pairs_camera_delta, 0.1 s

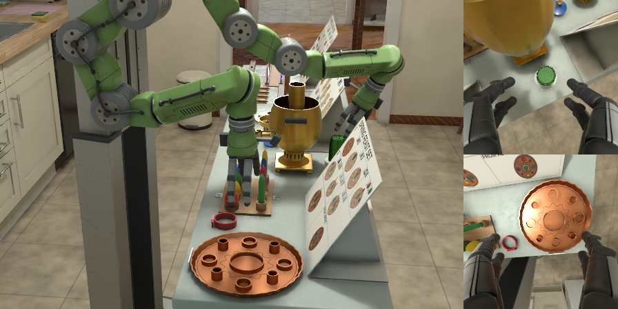R 31 73 1500, 5 90 43, -19 44 -88, 126, tips 18 -74 147, 18 74 147, -18 74 147, -18 -74 147. L 374 -89 1990, -38 76 53, 54 -28 80, 83, tips 18 50 146, 18 -50 146, -18 -50 146, -18 50 146. Base. Camera 869, 0 -92 -40

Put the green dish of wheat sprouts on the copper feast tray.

R: position x=+0 y=+0 z=+0 index index_x=+0 index_y=+0 index_z=+0 middle middle_x=+0 middle_y=+0 middle_z=+0 | L: position x=+0 y=+12 z=+3 rotation rx=+2.4 ry=+8.0 rz=+4.3 grip=+1 thumb thumb_x=+0 thumb_y=+0 thumb_z=+0 index index_x=+0 index_y=+0 index_z=+0 middle middle_x=+0 middle_y=+0 middle_z=+0 ring ring_x=+0 ring_y=+0 ring_z=+0 | base forward=+0 left=+0 turn_left=+0.0
